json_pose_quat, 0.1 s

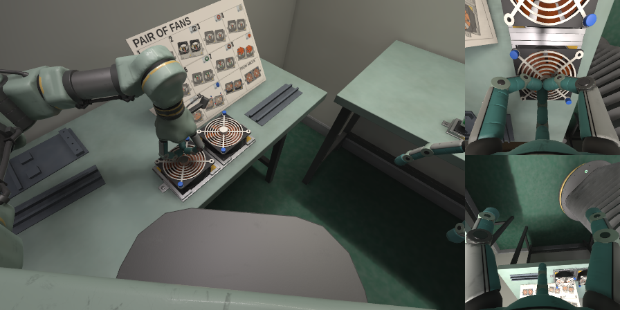R 296 -356 195, 0 0 -100, -24 97 0, 142, tips 0 -82 147, 71 41 147, -71 41 147. L 425 163 73, 1 0 -100, -16 -99 0, 3, tips 0 10 133, 8 -5 132, -8 -5 132. Base. Camera 96 5 543, 57 5 -82, 8 -100 0
{"right": {"position": [0.296, -0.356, 0.195], "rotation": [0.002, -0.119, 0.993, 0.000], "gripper": 0.142, "thumb": [0.000, -0.082, 0.147], "index": [0.071, 0.041, 0.147], "middle": [-0.071, 0.041, 0.147]}, "left": {"position": [0.425, 0.163, 0.073], "rotation": [0.001, -0.997, 0.079, -0.003], "gripper": 0.003, "thumb": [0.000, 0.010, 0.133], "index": [0.008, -0.005, 0.132], "middle": [-0.008, -0.005, 0.132]}, "base": [0.000, 0.000, 0.000]}

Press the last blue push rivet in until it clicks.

{"right": {"position": [0.297, -0.356, 0.195]}, "left": {"position": [0.364, 0.157, 0.073], "rotation": [0.000, -0.997, 0.079, 0.000], "gripper": 0.004, "thumb": [0.000, 0.009, 0.132], "index": [0.009, -0.005, 0.132], "middle": [-0.009, -0.005, 0.132]}}
